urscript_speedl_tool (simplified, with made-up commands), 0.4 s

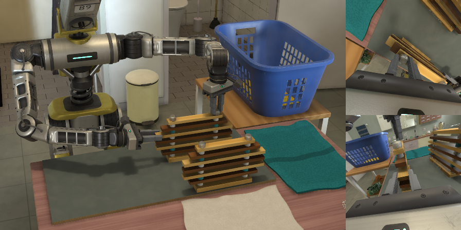R -50 982 1608, 95 11 29, 29 0 -96, 27. L 169 907 1672, 0 100 0, -76 0 -65, 25. Base. Camera 1112, 0 49 87, 100 -1 0

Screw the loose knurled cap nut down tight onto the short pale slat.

right: speedl(in_tool([0.000, 0.000, 0.000, 0.00, 0.00, 0.00]), a=5)
right: rq_move(201)
left: speedl(in_tool([0.000, 0.001, 0.001, 0.00, 0.00, 2.05]), a=5)
left: rq_move(206)
set_base([0.000, 0.000, 0.000])
